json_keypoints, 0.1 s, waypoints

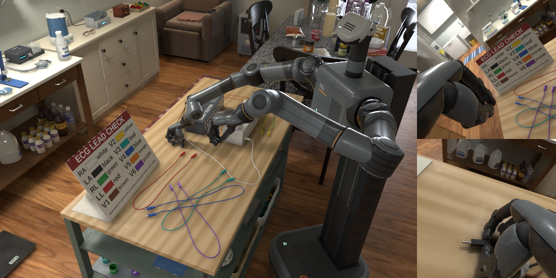R 681 -462 1, 17 27 -95, 64 -76 -10, 0, tips 16 34 107, 25 54 109, 6 44 67, -13 41 60. L 616 140 425, 16 -10 -98, -84 52 -19, 0, tips 16 -42 122, 24 -52 125, 6 -51 124, -13 -52 121. Base. Camera 905 1117 1129, -21 -80 -57, -97 25 0
{"right": {"points": [661.3, -494.6, 115.3, 674.8, -454.7, 2.4, 687.6, -470.0, 0.3], "thumb": [16.2, 33.9, 107.0], "index": [24.6, 54.4, 108.7], "middle": [5.6, 43.9, 67.4], "ring": [-13.3, 40.6, 59.6]}, "left": {"points": [596.2, 152.3, 543.0, 607.3, 145.5, 423.3, 624.0, 135.2, 427.1], "thumb": [16.2, -41.7, 121.8], "index": [23.9, -52.3, 124.6], "middle": [5.6, -50.6, 124.4], "ring": [-13.0, -51.5, 121.0]}, "base": [0.0, 0.0, 0.000]}

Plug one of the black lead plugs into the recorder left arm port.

{"right": {"points": [661.9, -494.0, 152.6, 675.1, -454.8, 39.5, 688.1, -470.4, 37.5], "thumb": [18.6, 40.3, 104.4], "index": [23.6, 46.8, 104.5], "middle": [5.6, 43.9, 64.4], "ring": [-13.3, 41.6, 57.0]}, "left": {"points": [595.5, 153.8, 542.7, 606.4, 146.4, 423.0, 623.1, 136.1, 426.8], "thumb": [16.3, -41.5, 121.7], "index": [24.0, -49.9, 123.9], "middle": [5.6, -50.8, 123.8], "ring": [-12.6, -51.9, 121.1]}}
